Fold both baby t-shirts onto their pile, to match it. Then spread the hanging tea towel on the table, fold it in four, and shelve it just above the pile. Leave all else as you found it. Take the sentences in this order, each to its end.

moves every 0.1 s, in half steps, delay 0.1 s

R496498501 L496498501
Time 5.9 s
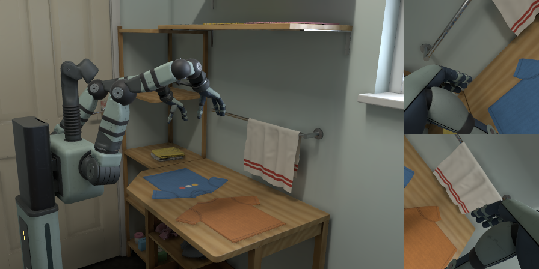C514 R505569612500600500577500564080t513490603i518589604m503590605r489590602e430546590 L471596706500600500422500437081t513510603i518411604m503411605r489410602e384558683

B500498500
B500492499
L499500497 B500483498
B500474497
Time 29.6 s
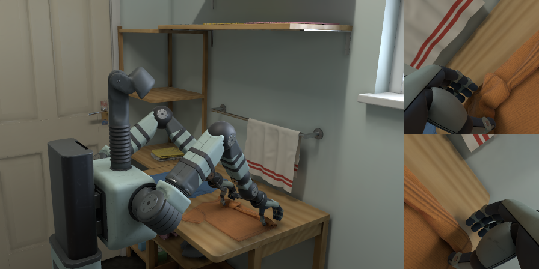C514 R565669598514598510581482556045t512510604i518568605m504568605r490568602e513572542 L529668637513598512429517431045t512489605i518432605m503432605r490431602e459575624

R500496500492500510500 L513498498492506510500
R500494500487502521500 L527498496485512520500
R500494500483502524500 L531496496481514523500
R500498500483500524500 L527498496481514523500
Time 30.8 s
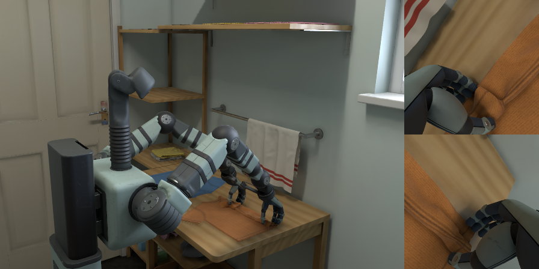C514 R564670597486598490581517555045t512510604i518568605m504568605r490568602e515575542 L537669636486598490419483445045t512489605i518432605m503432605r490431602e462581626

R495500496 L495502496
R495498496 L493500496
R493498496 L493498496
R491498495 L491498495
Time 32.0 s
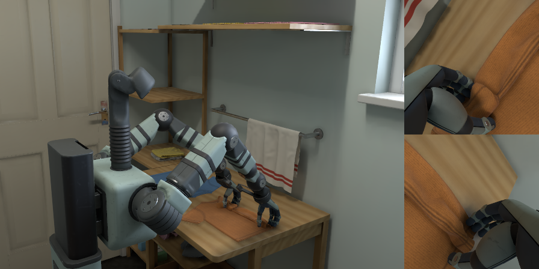C514 R559671594486599490581517555045t512510604i518568605m504568605r490568602e514572541 L531670632486599490419483445045t512489605i518432605m503432605r490431602e459578627

R486498491 L478500484
R484498490 L478498484
R483498488 L476498483e491498508
R481500487 L474498483
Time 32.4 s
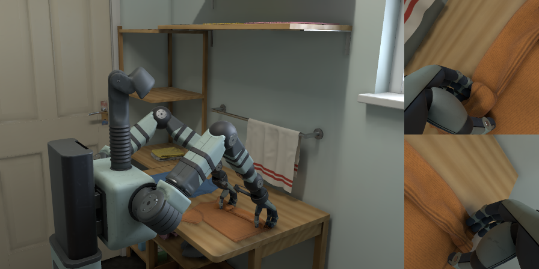C514 R557671593486599490581517555045t512510604i518568605m504568605r490568602e513571540 L527671629486599490419483444045t512489605i518432605m503432605r490431602e457576627

R483500488 L472498482
R483498488 L473498480
R481498487 L471500480
R481498487 L472500482
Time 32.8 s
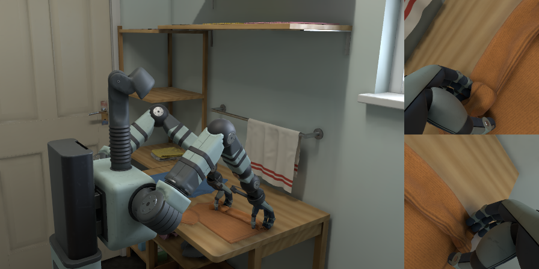C514 R553671590486599490581517555045t512510604i518568605m504568605r490568602e512569538 L521671625486599490419483445045t512489605i518432605m503432605r490431602e455574628

R488498492 L480498489
hold
R498500499
hold
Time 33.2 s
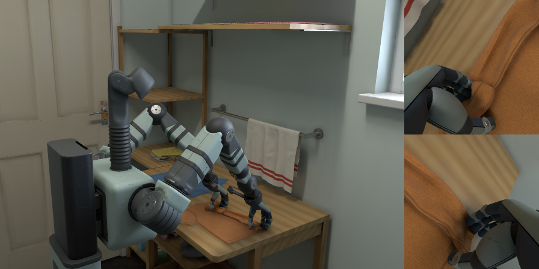C514 R551671589486599490581517555045t512510604i518568605m504568605r490568602e511567538 L517670623486599490419483444045t512489605i518432605m503432605r490431602e453573628

hold
hold
R498490499 L499492497
R498482499 L499484497
R499476497501500498500 L498478499503500499500
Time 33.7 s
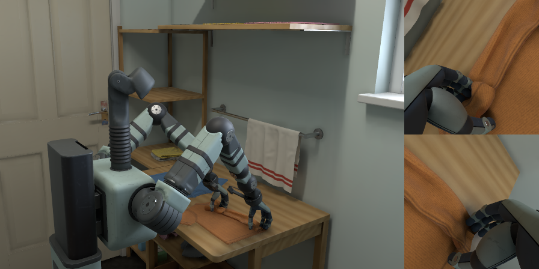C514 R551670589486599490581517555045t512510604i518568605m504568605r490568602e511567537 L518670623486598490419483444045t512489605i518432605m503432605r490431602e453573628

R499474497501500496500 L496474501503500497500
R498470499503500497500 L496470499
R498468499503500497500t501502500i500499500m500499500r500499500 L496468501501500496500t500499500i500501500m500502500r500502500
R499464497503498497500 L495464502501504496500
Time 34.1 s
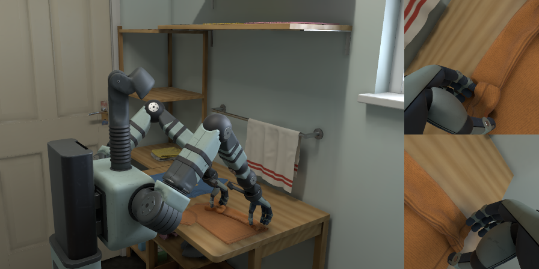C514 R551665589488599491582515556045t512510604i518568605m504568605r490568602e508564535 L517665623487599492418485444045t512489605i518432605m503432605r490431602e451570627

R497464497503496497500t500503500i500498500m500498500r500498500 L492462504504506495500t500498500i500502500
R496462492504492495500t500503500m500499500r500498500 L489458509504508493500t501497500r500504500
R498460489504490493500t500510499i500495499m500497499r500497500 L484458516504508493500t501491499i500505499m500502499r500505500
R498460487504490493500t500502500i500498500m500497500 L480458523504510493500t500498500i500503500m500503500r500502500
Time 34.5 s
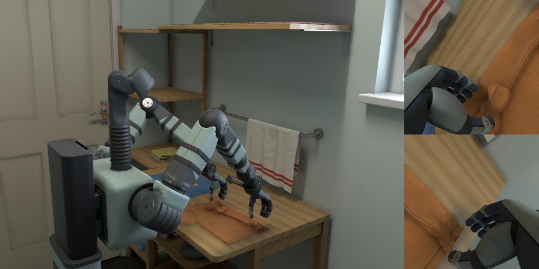C514 R551659588490599493581512558042t513512604i518567605m504567605r490567602e506560531 L516659624490599494416488446042t512488605i518433605m503433605r490433602e445565627

R499462485506490496500t500507500i500496500m500497500r500497500 L476458526502510494500t500493499i500504499m500503499r500502500
R498464480504492495500t500498501i500500501m500500501r500499500 L473458531502510494500t500501500i500500501m500501500
R499464478504492495500t500500501i500498500m500497500r500497500 L472458533504508495500t500499500i500502500m500503500r500502500
R498466480504492495500t500503500i500498500r500498500 L472462533504508495500t500497500i500503500m500501500
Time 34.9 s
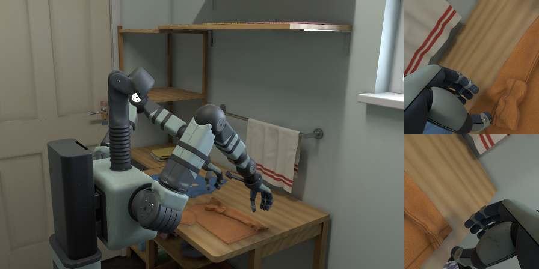C514 R551650585495600496576506564032t513519604i518563605m504564605r490564602e503555524 L512649630495600497412494453032t513482604i517437605m503436605r490437602e434562631

R500468481504492495500t500501500i500499500m500498500 L473464531504508495500t500500501i500502500
R500474481503494497500i500499500m500498500r500499500 L475468530502506494500r500501500
R499478485503496497500 L479472524501504496500t500495499i500503500m500502500e462504519
R499486489t500499500i500499500 L487484513t500501500i500501500
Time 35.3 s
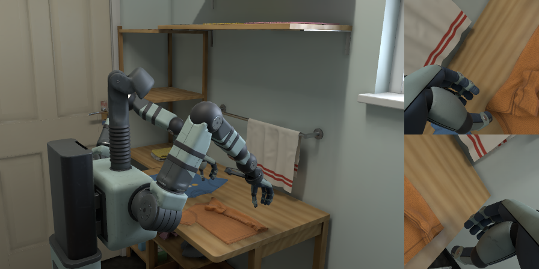C514 R551643581499600499573501569030t513519605i517562605m504562605r490562602e500552517 L506641637499600500409499458031t513482605i517439605m503437605r490438602e422560635

R499494496 L495494502t500501500i501500500
Li500499500
Li500499500
R498498499500498500500 L499500497t500501500i500499500m500499501
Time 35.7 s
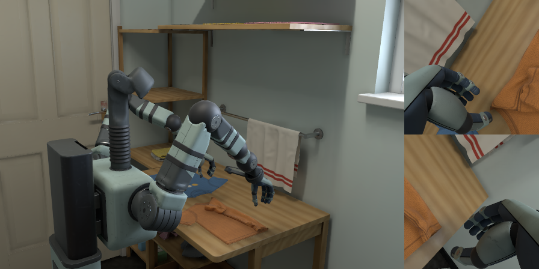C514 R551642580500600500572500569030t513518605i517561605m504560605r490562602e500552515 L505639639500600500409500459029t513481605i518440605m503439605r490439602e420561636

L501510492
L505520485500498500500t500501500i500499500m500499500r500499500
L511528480500494500500
L512532479501494498500t500501500i500499500m500499500
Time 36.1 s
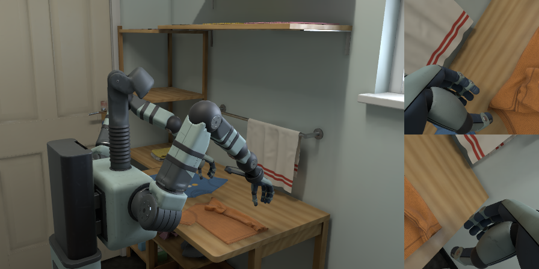C514 R551641580500600500572500570030t513518605i517561605m504560605r490562602e500552515 L505641638499600500409499458031t513482605i518439605m503438606r490439602e421561636

R499500497 L510534476501494498500t500501500i500499500m500499500r500499500
L511534474500494500500i500499500r500499500
L513536475500492500500t500502500i500499500m500499500r500498500
L512538477500492500500i500499500r500499500
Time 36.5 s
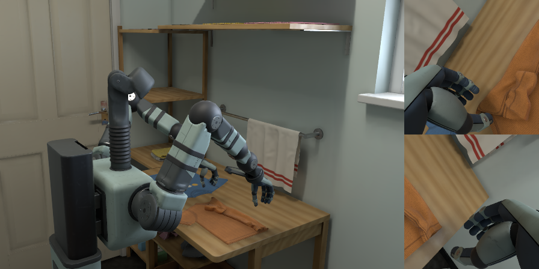C514 R551642580500600500572500570030t513518605i517561605m504560605r490562602e500552515 L508649633500600500411500454033t512483605i518438605m503438605r490438602e429562634

L510538478500492500500t500502500i500498500m500498500r500498500
L509536480501492498500i500499500m500499500r500499500
L508536484501492498500t500502500i500498500m500498500r500498500
L505534487500492500500i500499500m500499500r500499500
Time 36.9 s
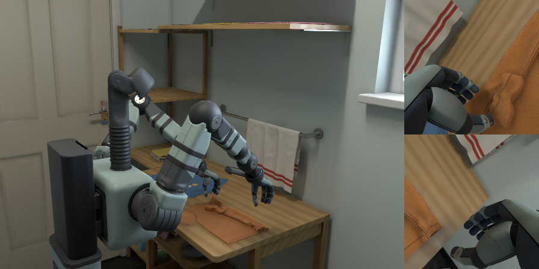C514 R551642580500600500572500570030t513518605i517561605m504560605r490562602e500552515 L511657628500600500414500448036t512485605i518436605m503436605r490436602e439564631

L503530491500492500500i500499500m500499500
L502528494
L501526496
L499526496
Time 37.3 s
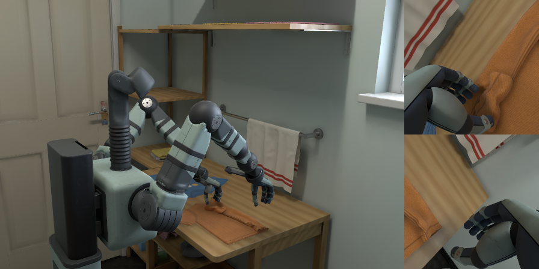C514 R551642580500600500572500570030t513518605i517561605m504560605r490562602e500552515 L512664626500600500417500444039t512486605i518435605m503435605r489435602e446567629

L499522496
L499520497
L500516500
L498514499
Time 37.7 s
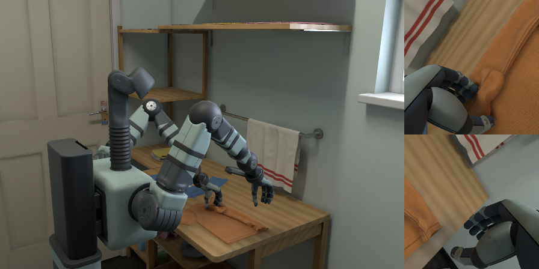C514 R551642580500600500572500570030t513518605i517561605m504560605r490562602e500552515 L512669626500600500417500444039t512486605i518435605m503435605r489435602e449570629

L498510499
L498508499
L498504499
hold
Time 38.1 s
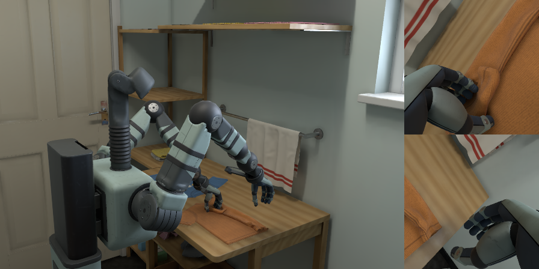C514 R551642580500600500572500570030t513518605i517561605m504560605r490562602e500552515 L512672626500600500417500444039t512486605i518435605m503435605r489435602e450571630

L499500497
hold
Lt500498500i500502500m500502500r500502500
L500498500t501495500m500501500r500505500
L501500503t500498500m500501500r500502500
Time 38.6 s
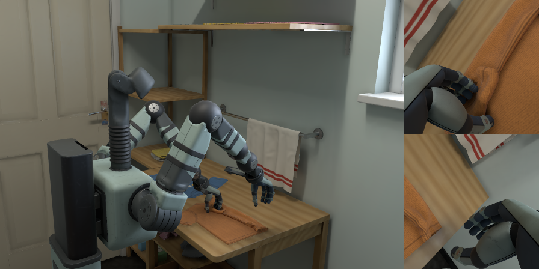C514 R551642580500600500572500570030t513518605i517561605m504560605r490562602e500552515 L513672626500600500417500444038t512486605i518436605m503435605r490435602e451571630

L501500503t500498500i500501500r500503500
L502500501t501489498i500507499m500504499r500505500
L502498501t502475493i499514497m500508498
L502498501t504464484i499521493m500512496
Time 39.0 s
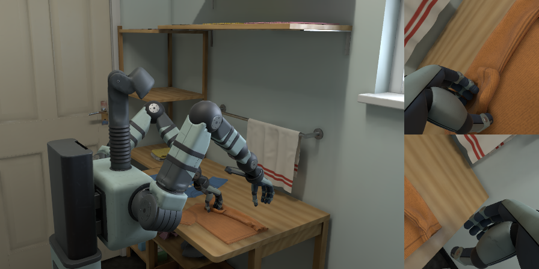C514 R551642580500600500572500570030t513518605i517561605m504560605r490562602e500552515 L513672626500600500417500444031t513482604i518439605m503437605r490439602e451572630

L502498501t504468484i499520493m501512497r500504500
L502500501t503481490i500514495m501510498r500505500
L502500501t502486493m500506499r500505500
L501498503t502485492i500516494m500505499r500505500
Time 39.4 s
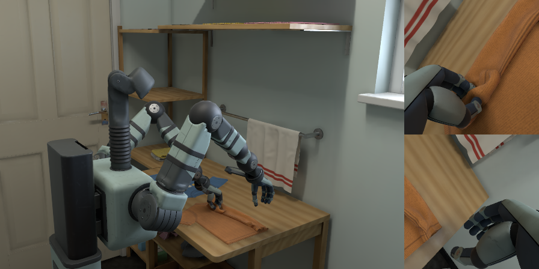C514 R551642580500600500572500570030t513518605i517561605m504560605r490562602e500552515 L514672626500600500417500444000t514459598i517448603m504449602r490445602e451572630

L501498503t501486493i499516495m500505499r500504500
L502498501500498500500t502485492i499517494m500506499r500504500
L502500501t502484491
L502500501t503480488i500520491m500508497r500503500
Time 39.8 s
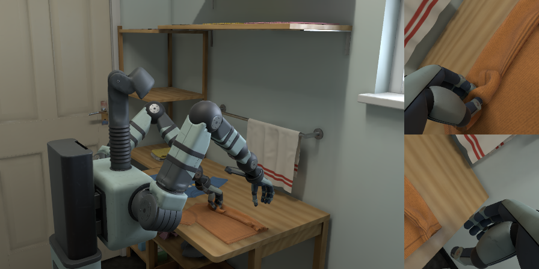C514 R551642580500600500572500570030t513518605i517561605m504560605r490562602e500552515 L515672627500600500417500444000t514460599i517449605m504451603r490450603e451572630

L501498503t503479487i499521491
L501498503t503478487i500522491m501508497r500502500
L502498501t504476485i502523490
L502500501m501508496r500502500
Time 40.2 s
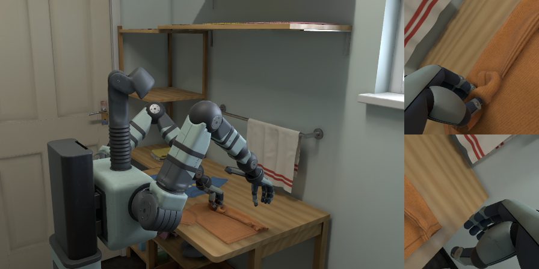C514 R551642580500600500572500570030t513518605i517561605m504560605r490562602e500552515 L515672627500600500417500444000t515460600i518449605m503453603r490453603e451572630

Lt503475484i498524489m500509496
Lt503475484
Lr500501500
Lt503474483i498525488m500509496r500502500
hold
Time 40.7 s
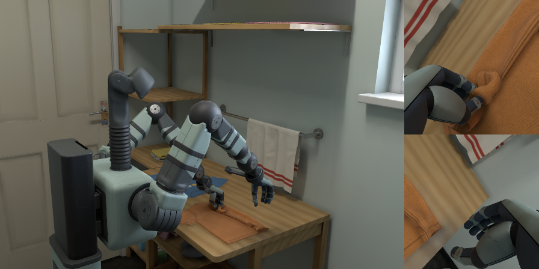C514 R551642580500600500572500570030t513518605i517561605m504560605r490562602e500552515 L516672628500600500417500444000t515459600i518449606m503454604r490455603e452572630

Li498526488
Lm502509496
hold
Lt503474482
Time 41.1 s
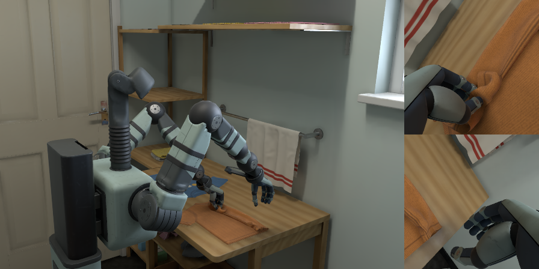C514 R551642580500600500572500570030t513518605i517561605m504560605r490562602e500552515 L516672628500600500417500444000t515459600i518449606m503454604r490457603e452572630

L500496500i498527487m500509495r500501500
L500488500t503473482
L502482501i498527487
L503478503
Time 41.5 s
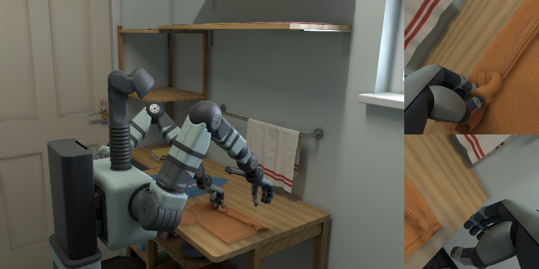C514 R551642580500600500572500570030t513518605i517561605m504560605r490562602e500552515 L516671628500600500417500444000t516459601i519449606m503455604r490458603e451572630

L505476504m501510495e492496504
L509476505
L510476508r500501500
L511476510t503473481i498528486
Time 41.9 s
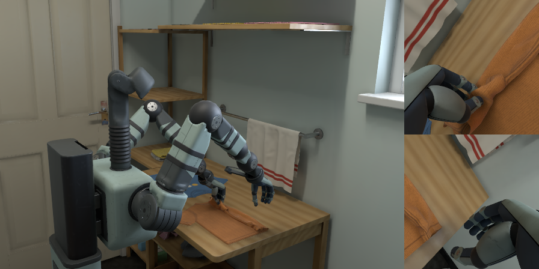C514 R551642580500600500572500570030t513518605i517561605m504560605r490562602e500551515 L518666629500600500417500444000t515458601i518448606m501456604r490458602e449570630

L513476511
L518478515
L521480518i498529486
L523482519
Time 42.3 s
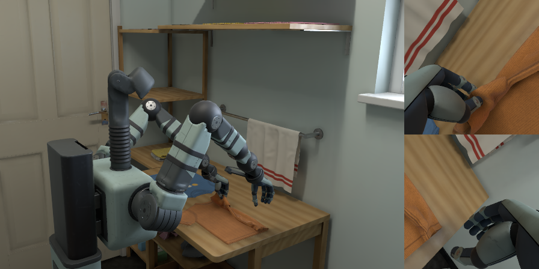C514 R551642580500600500572500570030t513518605i517561605m504560605r490562602e500552515 L521661632500600500417500444000t515458601i518448606m501456604r489459603e448569630

L525486519
L525490519
L523492519
L521494518
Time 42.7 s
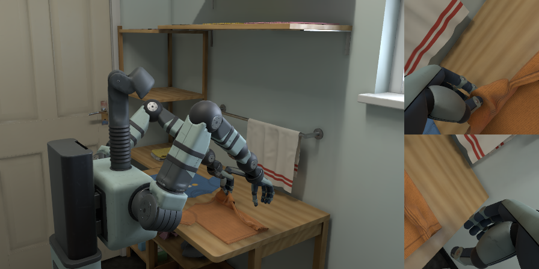C514 R551642580500600500572500570030t513518605i517561605m504560605r490562602e500552515 L527659636500600500417500444000t515458601i518448607m501456604r489459603e449570630

L520496515
L518498515
L518498515
L517496512
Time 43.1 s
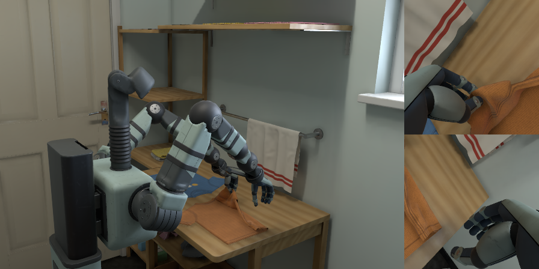C514 R551642580500600500572500570030t513518605i517561605m504560605r490562602e500551515 L532658640500600500417500444000t515458601i518448607m501456604r489459603e452572629

L510498508
hold
hold
L498498499
hold
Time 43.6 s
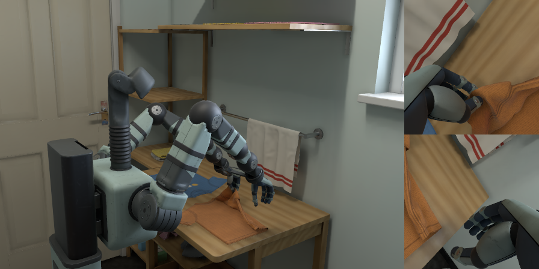C514 R551642580500600500572500570030t513518605i517561605m504560605r490562602e500551515 L534658641500600500417500444000t515458601i518448607m501456604r489459603e453573629

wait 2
Lt503473481
hold
L503500503503500499500
L509504510
L514506513503500497500
L518506515502500494500
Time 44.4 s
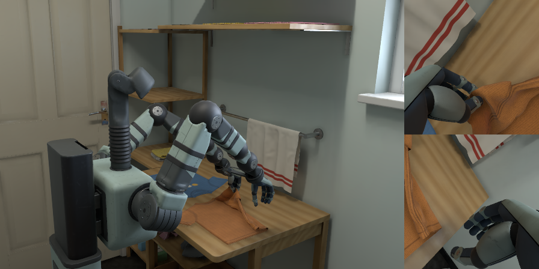C514 R551642580500600500572500570030t513518605i517561605m504560605r490562602e500551515 L535659642500600501417501444000t515458601i518448607m501456604r490459603e454574629

L516506514502500494500
L514508513504500495500
L511506510504502495500
L508506509504500495500
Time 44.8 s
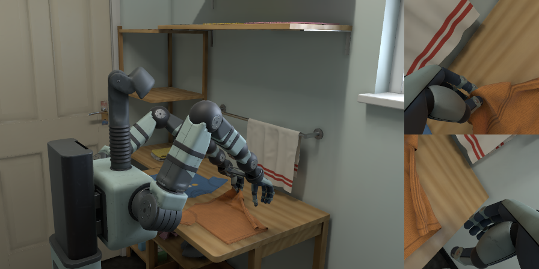C514 R551642580500600500572500570030t513518605i517561605m504560605r490562602e500551515 L539661646504600503417505444000t515458601i518448607m501456604r490459603e456577630

L502502505504500493500
L498500499505500491500
L490498492508500490500
L481498487508500488500
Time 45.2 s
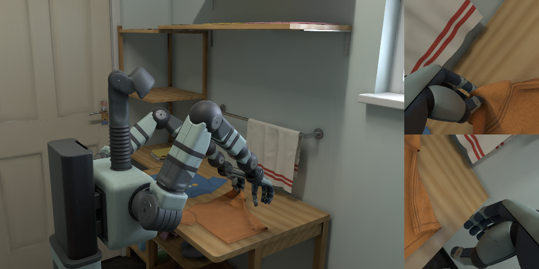C514 R551642580500600500572500570030t513518605i517561605m504560605r490562602e500551515 L540661646509599507418512444000t515458601i519448607m501456604r490459603e456578630

L474496483509500486500
L469496479509500486500
L469498479508500488500e490494505
L473500480508498488500
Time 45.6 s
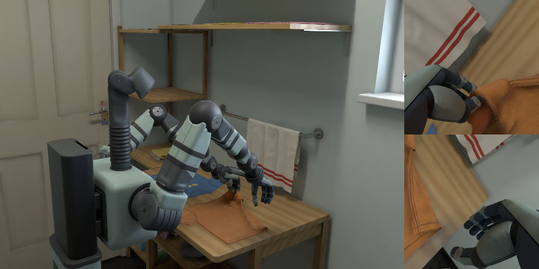C514 R551642580500600500572500570030t513518605i517561605m504560605r490562602e500551515 L535661643519597513419523445000t515458600i519448607m501456604r490459603e454575630

L475502481509498486500
L476506479509498486500
L475510481508496488500
L476514483510494489500
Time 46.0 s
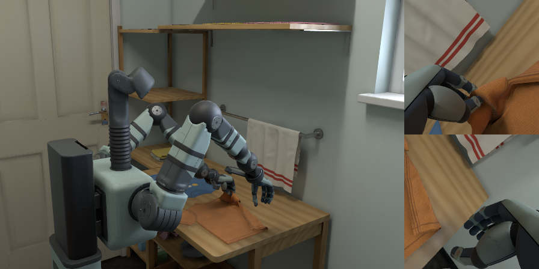C514 R551642580500600500572500570030t513518605i517561605m504560605r490562602e500552515 L530662639528594520423534446000t515458600i519448607m501456604r490459603e453574630

L480514485510494489500
L482512485508496490500
L484512486505498491500
L485510488504498493500
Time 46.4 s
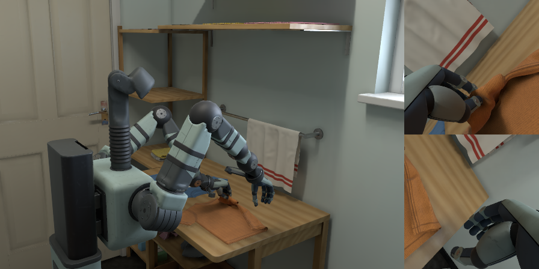C514 R551642580500600500572500570030t513518605i517561605m504560605r490562602e500552515 L526665636534590526428543445000t515458600i519448607m501456604r490459603e458576626

L489510490504496495500
L489510490506496496500r500501500
L490510492506498496500
L492508493504498495500
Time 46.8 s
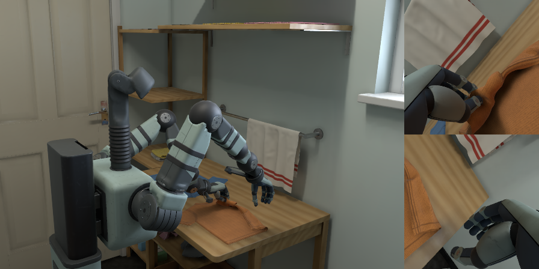C514 R551642580500600500572500570030t513518605i517561605m504560605r490562602e500552515 L524667634537588530431547445000t515458600i519448607m501456604r489459603e463578622

L491508495
L494506494503498497500
L495504496
hold
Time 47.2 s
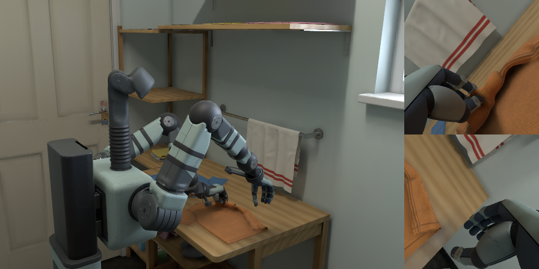C514 R551642580500600500572500570030t513518605i517561605m504560605r490562602e500552515 L523669633539587532433550446000t515458600i519448607m501456604r489460603e466581619

hold
hold
L494496500
L489494501
L485494501
